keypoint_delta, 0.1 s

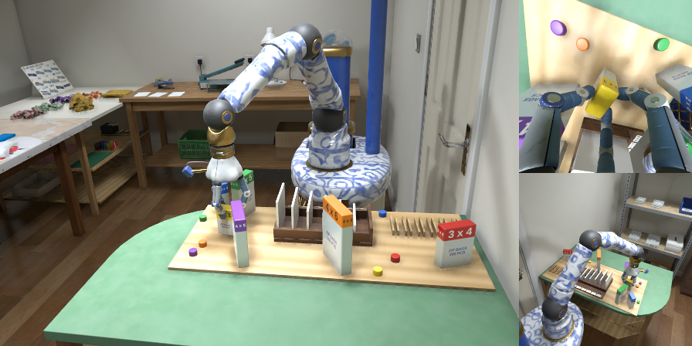R -110 510 1007, 0 100 0, 39 0 92, 32, tips 0 -26 147, 19 13 145, -19 13 146. Base. Camera 596, -2 38 92, 100 5 0

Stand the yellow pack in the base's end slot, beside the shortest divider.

R505462500508500514494500488t500507497i497496498m503495498 B500500500
